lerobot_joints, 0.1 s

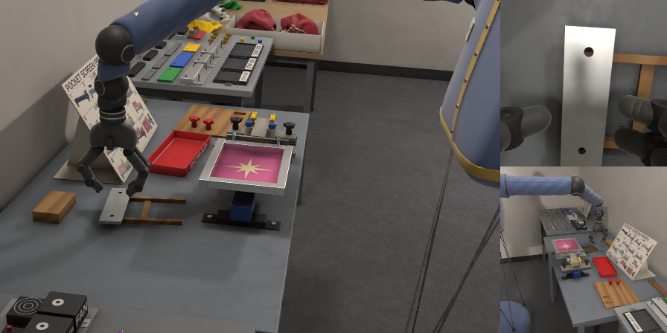R joints 92 12 -118 67 -64 12 -39, 923 -51 60, 0 0 -100, -99 -11 0, 56, tips 0 -40 165, 15 39 167, -15 38 167. Torso joints 781. Base. Camera 487 1346 801, 7 -90 -42, -99 -10 5
{"j1.pos": 92.3, "j2.pos": 12.3, "j3.pos": -118.4, "j4.pos": 67.4, "j5.pos": -64.3, "j6.pos": 12.1, "j7.pos": -39.1, "grip.pos": 37, "thumb_x.pos": 0.0, "thumb_y.pos": -40.0, "thumb_z.pos": 165.5, "index_x.pos": 15.2, "index_y.pos": 38.8, "index_z.pos": 167.0, "middle_x.pos": -15.2, "middle_y.pos": 38.4, "middle_z.pos": 167.2, "t1.pos": 780.6, "forward.pos": 0.0, "left.pos": 0.0, "turn_left.pos": 0.0}

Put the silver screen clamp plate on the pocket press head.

{"j1.pos": 91.6, "j2.pos": 12.3, "j3.pos": -118.5, "j4.pos": 67.1, "j5.pos": -63.6, "j6.pos": 11.4, "j7.pos": -39.1, "grip.pos": 37, "thumb_x.pos": 0.0, "thumb_y.pos": -40.1, "thumb_z.pos": 165.3, "index_x.pos": 15.2, "index_y.pos": 39.3, "index_z.pos": 167.4, "middle_x.pos": -15.2, "middle_y.pos": 38.8, "middle_z.pos": 167.5, "t1.pos": 780.8, "forward.pos": 0.0, "left.pos": 0.0, "turn_left.pos": 0.0}
